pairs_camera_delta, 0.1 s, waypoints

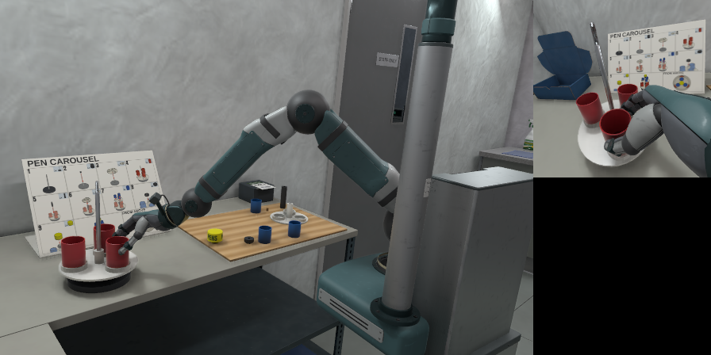R -380 174 1099, -66 71 -24, -54 -23 81, 50, tips 14 12 124, 21 77 125, 4 77 125. Camera 564, 7 -97 -24

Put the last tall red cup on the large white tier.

position x=+5 y=-4 z=+19 rotation rx=-0.1 ry=+0.6 rz=+0.5 grip=-15 thumb thumb_x=+0 thumb_y=+11 thumb_z=-1 index index_x=+0 index_y=-7 index_z=-1 middle middle_x=+0 middle_y=-4 middle_z=-1
